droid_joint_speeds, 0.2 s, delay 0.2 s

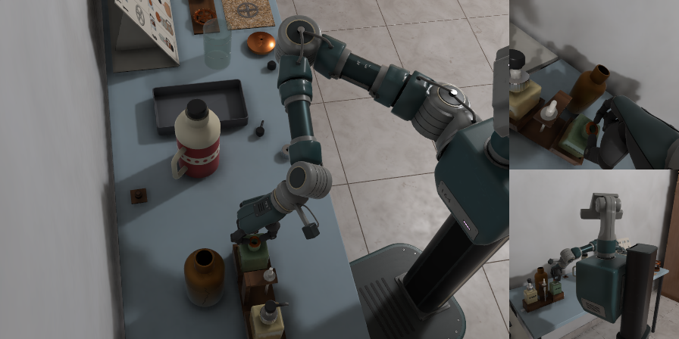R joints 100 55 -107 127 -130 76 -85, 503 -140 134, 4 6 -100, 97 -24 2, 11, tips 17 28 107, 18 64 108, 6 44 65, -10 42 58, -22 41 52. Torso joints 633. Base. Camera 805 332 1357, -27 -45 -85, -90 43 6

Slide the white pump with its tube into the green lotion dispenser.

[0.00, 0.00, 0.00, 0.00, 0.00, 0.00, 0.00, 0.79, 0.000, -0.019, -0.003, -0.005, 0.026, -0.003, 0.000, -0.003, 0.025, 0.000, -0.008, 0.020, -0.002, -0.005, 0.016, 0.000, 0.000, 0.000, 0.00]
